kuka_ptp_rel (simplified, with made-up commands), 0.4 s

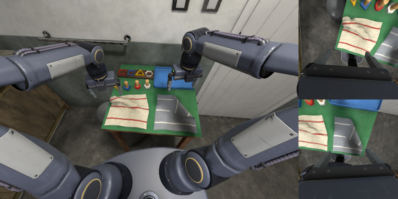R joints -8 8 3 105 -21 72 18, 389 -217 248, 0 0 -100, 0 -100 0, 110. L joints -19 21 1 100 -21 67 29, 425 131 213, 0 0 -100, 0 -100 0, 110. Torso joints 498. Base. Camera 41 -11 699, 55 -8 -83, -15 -99 0

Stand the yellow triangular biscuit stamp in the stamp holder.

R: PTP_REL {A1 -0.04, A2 -0.29, A3 0.03, A4 0.23, A5 0.00, A6 0.00, A7 0.05}
L: PTP_REL {A1 -0.09, A2 -0.26, A3 0.03, A4 0.26, A5 -0.03, A6 -0.03, A7 0.12}
SET_base({forward 40.4, left 6.1, turn_left -11.03})
